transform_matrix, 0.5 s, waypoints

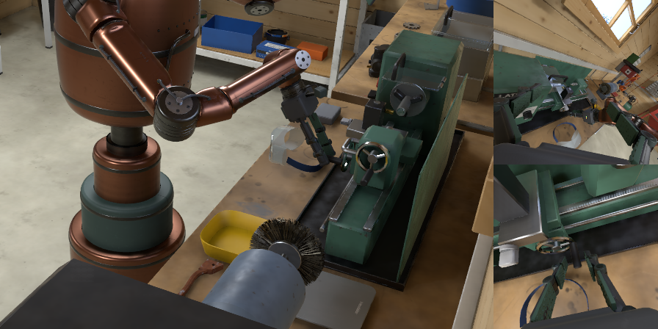R 639 -49 947, 56 0 -83, 0 -100 0, 42. L 576 255 1287, 62 -73 -29, -65 -68 33, 138. Camera 1077 -1781 1923, -31 81 -50, 92 39 7
right matrix: 0.827 -0.001 0.562 0.639 -0.001 -1.000 -0.001 -0.049 0.562 0.000 -0.827 0.947; gripper: 0.042
left matrix: 0.443 -0.651 0.616 0.576 0.013 -0.683 -0.730 0.255 0.896 0.331 -0.294 1.287; gripper: 0.138

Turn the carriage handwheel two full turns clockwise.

right matrix: 0.827 -0.001 0.562 0.640 -0.001 -1.000 0.000 -0.050 0.562 0.000 -0.827 0.943; gripper: 0.013
